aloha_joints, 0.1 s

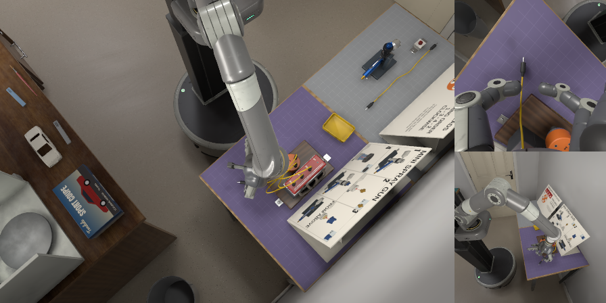R joints 22 51 8 85 -40 65 -156, 599 -224 63, -22 -15 -96, -71 71 5, 26, tips 0 -26 158, 30 124 157, 0 23 160, -30 125 157. Torso joints 841. Base. Camera 903 -377 1388, -30 10 -95, 56 82 -9
[0.391, 0.897, 0.140, 1.486, -0.696, 1.140, -2.717, 0.17, 0.000, -0.026, 0.158, 0.030, 0.124, 0.157, 0.000, 0.023, 0.160, -0.030, 0.125, 0.157, 0.841, 0.000, 0.000, 0.000]

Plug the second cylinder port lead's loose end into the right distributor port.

[0.405, 0.933, 0.132, 1.471, -0.698, 1.103, -2.710, 0.17, 0.000, -0.026, 0.158, 0.030, 0.124, 0.157, 0.000, 0.024, 0.161, -0.030, 0.125, 0.157, 0.841, 0.000, 0.000, 0.000]
